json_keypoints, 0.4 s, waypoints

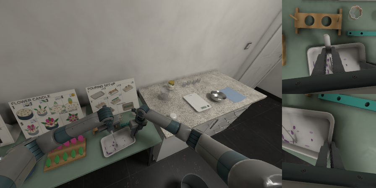R 524 17 871, -13 32 -94, 36 -87 -34, 9. L 541 171 947, 23 10 -97, 42 -91 0, 15. Base. Head -6 41. Camera 140 -8 1634, 75 -8 -66, -10 -100 0
{"right": {"points": [539.4, -21.0, 983.3, 518.6, 29.5, 875.5, 528.9, 4.7, 865.7]}, "left": {"points": [514.0, 158.0, 1063.3, 548.8, 154.7, 947.1, 534.1, 186.5, 947.1]}, "base": [0.0, 0.0, 0.000], "head": [-0.100, 0.720]}

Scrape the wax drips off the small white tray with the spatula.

{"right": {"points": [538.6, -20.3, 983.7, 519.4, 25.7, 874.2, 526.5, 8.3, 867.4]}, "left": {"points": [535.0, 141.0, 1054.7, 560.0, 147.3, 937.1, 547.9, 163.3, 937.1]}, "base": [0.5, 0.5, -0.001]}
